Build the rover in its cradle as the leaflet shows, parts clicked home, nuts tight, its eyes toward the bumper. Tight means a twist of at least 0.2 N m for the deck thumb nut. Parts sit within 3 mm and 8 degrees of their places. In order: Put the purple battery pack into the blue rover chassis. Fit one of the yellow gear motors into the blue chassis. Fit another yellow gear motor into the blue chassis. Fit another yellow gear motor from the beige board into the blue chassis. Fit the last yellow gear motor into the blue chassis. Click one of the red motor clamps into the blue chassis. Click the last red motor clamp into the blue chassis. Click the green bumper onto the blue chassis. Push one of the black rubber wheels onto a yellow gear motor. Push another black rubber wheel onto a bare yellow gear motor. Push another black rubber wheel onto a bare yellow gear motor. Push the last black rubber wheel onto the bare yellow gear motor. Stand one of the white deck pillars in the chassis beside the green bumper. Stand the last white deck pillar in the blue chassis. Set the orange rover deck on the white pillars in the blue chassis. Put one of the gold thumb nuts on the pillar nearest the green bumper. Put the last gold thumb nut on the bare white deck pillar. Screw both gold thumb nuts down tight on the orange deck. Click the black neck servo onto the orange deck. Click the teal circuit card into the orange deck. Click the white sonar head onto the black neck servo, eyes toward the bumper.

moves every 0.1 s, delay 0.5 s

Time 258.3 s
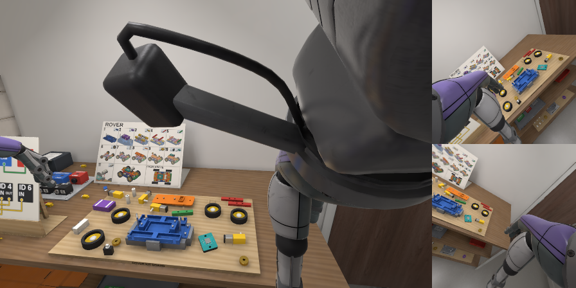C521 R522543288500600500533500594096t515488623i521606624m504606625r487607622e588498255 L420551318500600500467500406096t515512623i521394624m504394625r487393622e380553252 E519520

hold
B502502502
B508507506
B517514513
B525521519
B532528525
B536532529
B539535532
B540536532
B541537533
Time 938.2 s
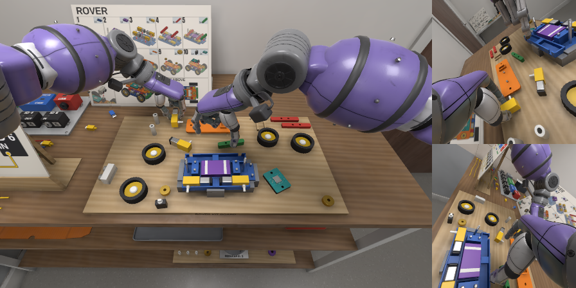C551 R503587326500600500410500544052t515501624i515592625m507544575r490541566e593548288 L471605363499600501400500492005t515467624i516440625m506455563r490457556e428537296 E500550

L507475493500487500500
L508479490500483500500
L506484488500481500500e478472488
L502486487500480500500e481470488
L495489487500479499500e481471487
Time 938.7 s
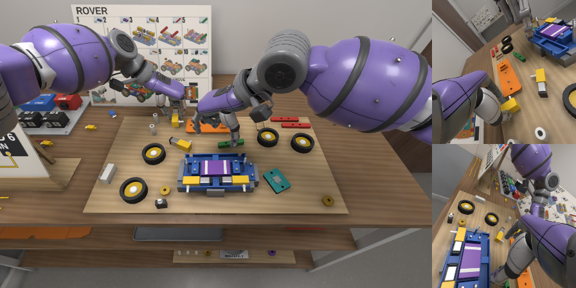C551 R503587326500600500410500544052t515501624i515592625m507544575r490541566e593548288 L472603362499600501401499488005t515467624i516440625m506455563r490457556e427537295 E500550

L489493486500480499500e482476485
L484496485500480499500e482479484
L482497485499480500500e482483483
L481497485499480500500e483485483
L481498486500480500500e485488484
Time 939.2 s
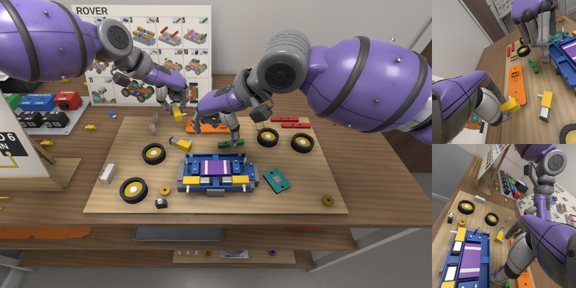C550 R503587326500600500410500544052t515501624i515592625m507544575r490541566e593548288 L474593356498600501411499454005t515467624i516440625m506455563r490457556e414520289 E500550

L480500486500480500500e484494484
L481502487500480500500e482503484
L481505490500480500500t505473488e481512485
L480508492500479500500e482521487
L479510493500479500500e483524487
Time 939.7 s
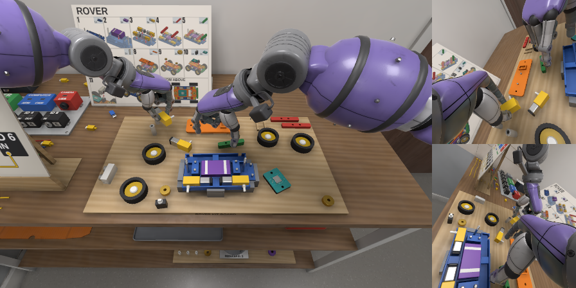C550 R503587326500600500410500544052t515501624i515592625m507544575r490541566e593548288 L465592348499600501433500426005t515467624i516440625m506455563r490457556e405512280 E500550

L479512494500480500500e486522489
L479512494500480500500
L479512495500480500500
L480514494500480500500t502474489
L481513495500481500500
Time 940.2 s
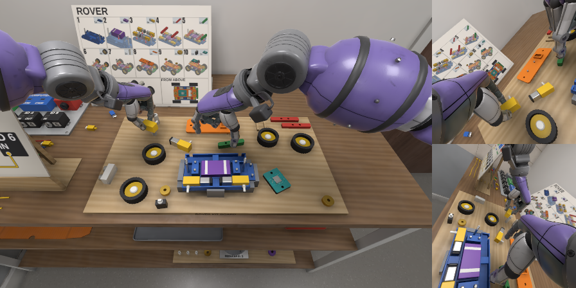C550 R503587326500600500410500544052t515501624i515592625m507544575r490541566e593548288 L456594343499600500461500408005t517467624i515439625m506455563r490457556e397516273 E500550

L485515496500485500500
L490517497500490500500
L495512498
hold
L500500500
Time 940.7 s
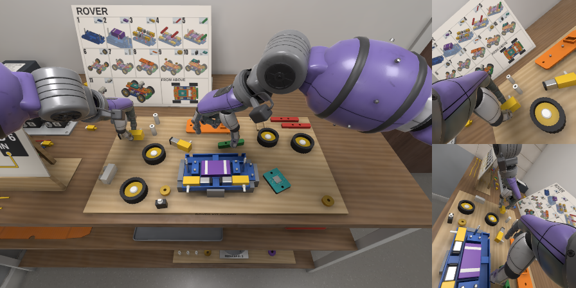C551 R503587326500600500410500544052t515501624i515592625m507544575r490541566e593548288 L445601340499600500496500400005t517467624i515439625m506455563r490457556e392524269 E500550

Lt501474489
hold
L500502500500502501500
L500503499501505501500
L500504499501507501500
L500503499500506501500
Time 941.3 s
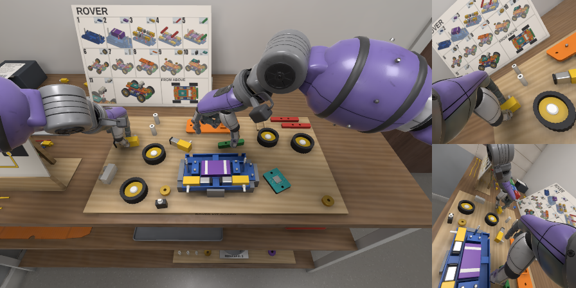C550 R503587326500600500410500544052t515501624i515592625m507544575r490541566e593548288 L441606339499600500508500400005t517467624i515439625m506455563r490457556e392528268 E500550

L500502500500504501500
Le501498501
L500500500
hold
R500500501 Lt500480493i504521492
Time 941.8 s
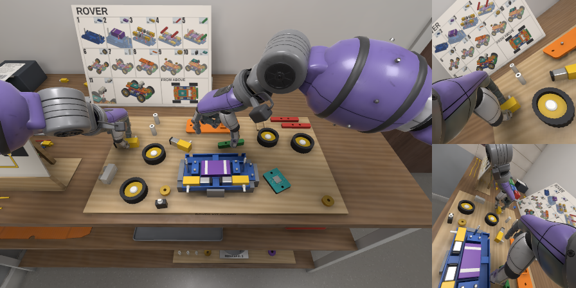C550 R503587326500600500410500544052t515501624i515592625m507544575r490541566e593548288 L441607339498600501501501400005t516467624i515439625m506455563r490457556e391528267 E500550

R500494503495501502500 Lt500493498i501507498
R500488505490503505500 Lt500501500i500499500
R500484507486504507500 L500500500t501501500i499499500
R500483508483505507500 Lt501501500i500498500
R500482507483505507500 Lt501502500i500498500
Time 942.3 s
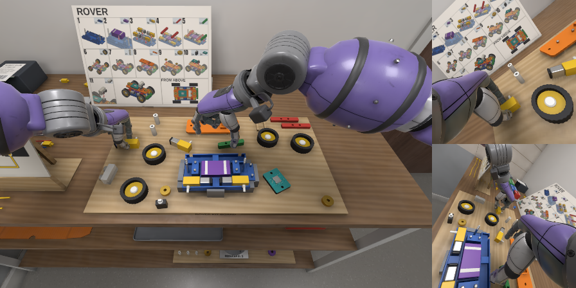C551 R503588326500600500410500544052t515501624i515592625m507544575r490541566e593548288 L441608339497600501499501400005t516467624i515439625m506455563r490457556e391528268 E500550

R500482507483505507500 L500499500t500505500i500495500m500500502r500501502
R500481507483505508500 L500498500t499506500r500501505
R500482507483505508500 L500496500t499504500m500501507r500501505
R501483506484505508500 L500494500500498500500t499502500m500500506r500501505
R500483505484505508500 L500492500500497499500m500501504r500501505
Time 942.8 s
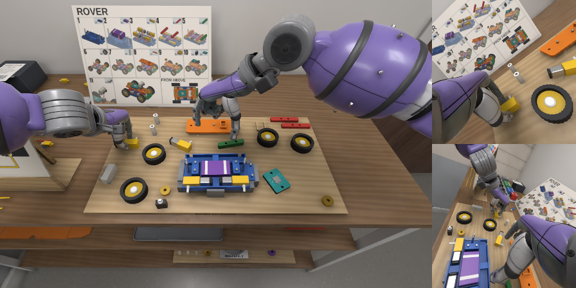C551 R502581329490597478413502549052t515501624i515592625m507544575r490541566e590547290 L441608339497600501499501400009t516469624i515436626m506455563r490457556e391528268 E500550

R500482505483505507500e493497505 L501489500499496498500m500500502r500501504
R501483506483505507500e494496505 L501488501499495498500i499499500m500500502r500501503
R501483506483505507500 L500489501500495499500t499501500m500500502r500501502
R501483505483505508500 L500492500500496499500m500500502
R500483505483505508500 Lm500500502e501495501
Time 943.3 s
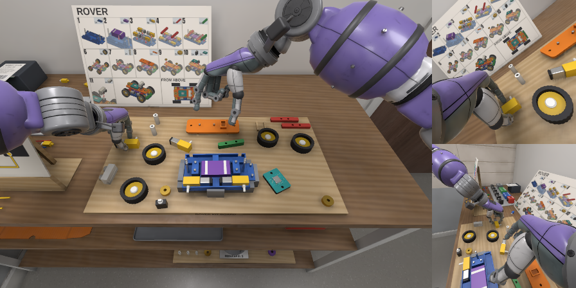C551 R502572331476586455417506555052t515501624i515592625m507544575r490541566e587547291 L441606339497600501499501400016t516475624i515432626m506456568r490458561e391528267 E500550

R500484505483505508500 Lm500500502
R500484505483505507500 Lm500500502
R500484504483505507500
R500483504483505508500
R500484504483505508500
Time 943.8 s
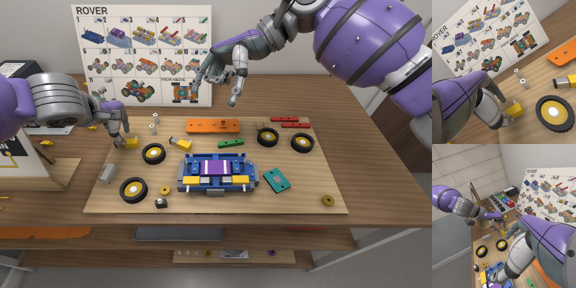C551 R502560333459561433421513560052t515501624i515592625m507544575r490541566e583546293 L442600339500600500508500400017t515475624i515430626m507456572r490460566e391525267 E500550

R500484504483504508500
R500484504483505508500
R500484503483505507500
R500485503483505507500e503503498
R500488505483505508500
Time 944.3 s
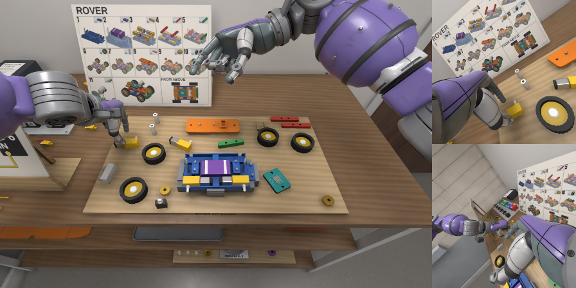C550 R501551334447535423424521562052t515501624i515592625m507544575r490541566e581547294 L442600339500600500508500400017t515476624i515430626m507457574r490460566e391524267 E500550

R499493506484505508500
R498499507486504506500
R498503507489503505500e493515498
R499504505494502503500e493512499
hold
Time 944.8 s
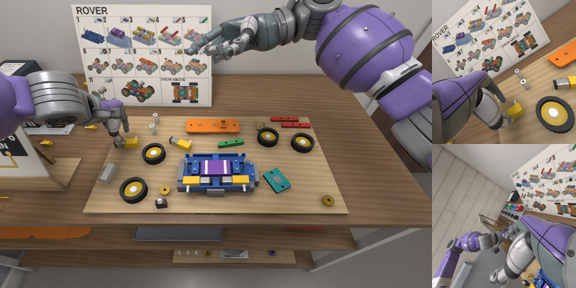C551 R501541336438503422426530560052t515501624i515592625m507544575r490541566e581550293 L442600339500600500508500400017t515476624i515430626m507457574r490460566e391524267 E500550

hold
hold
L500507500500502500500
L500514500500504500500t500498501i500504500
L499518500t500496501i500506500
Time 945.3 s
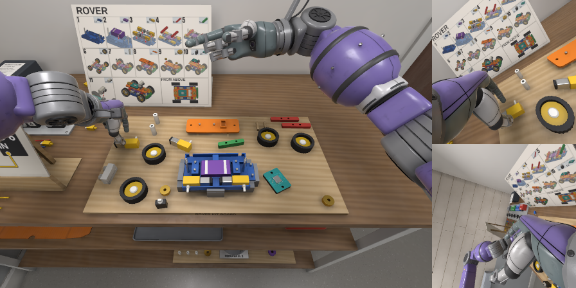C551 R500540340433480428427535558052t515501624i515592625m507544575r490541566e579556292 L442600339500600500508500400017t515476624i515430626m507457574r490460566e391524267 E500550

L499516500t500495500i500507500
L500510500t500494500i501507500
Lt500494500i501507500
Lt500495500i501507500
Lt501494498i501507498
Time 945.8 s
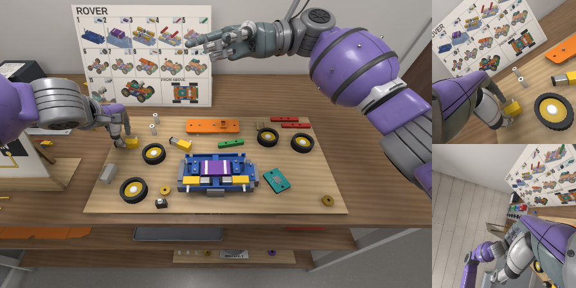C551 R500540340433480428427535558052t515501624i515592625m507544575r490541566e579556292 L442605339500600500504500400015t515474625i515433626m507457574r490460566e391527267 E500550

Lt502484494i503517493m500500498r500500498
Lt503474489i505526488m500500497r500500497
R497500501 L500498500500501501500t503471488i505527487
R485502503 L502489499500503502500t503471488m500500497r500500497
R473503504 L503481499500507503500i505527487m500500497r500500497
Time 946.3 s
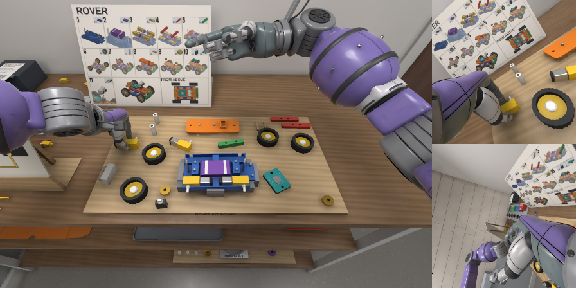C550 R500540340433481428427535558052t515501624i515592625m507544575r490541566e579556292 L442607339500600500504500400007t515470625i515439627m507456574r490460566e391528268 E500550

R470505500 L505480499500512505500m500500497
R475506497 L507483498500515507500m500500497r500499497
R486505497e495503500 L510485497499517508500e503486502
L510485497499518509500t504472489m500500497r500499497
R500500500 L509486497500518508500e501493500
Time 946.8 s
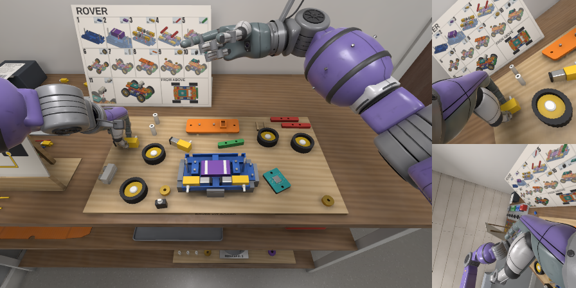C551 R494541341434480428427535558052t515501624i515592625m507544575r490541566e574556294 L442603339498600500499500400005t515468624i516441626m507456570r490460562e391526267 E500550

L508486497500518508500m500500497r500499498e500497499
L507485497500518509500e501495500
L508485497501517509500
L508485497502517508500m500499499r500499499
L507486496503517508500
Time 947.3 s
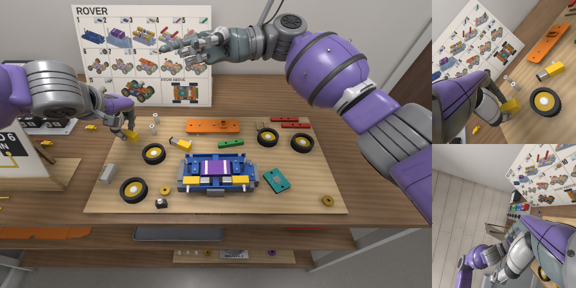C551 R487542340433480428427535558052t515501624i515592625m507544575r490541566e571557294 L446595338484599503470498405005t515468624i517441626m507456565r490459558e392520267 E500550

L507485496504517508500
L506485496505517508500
L506485496506517508500
L505486497506516508500e496501495
L505486496506517509500t505472489
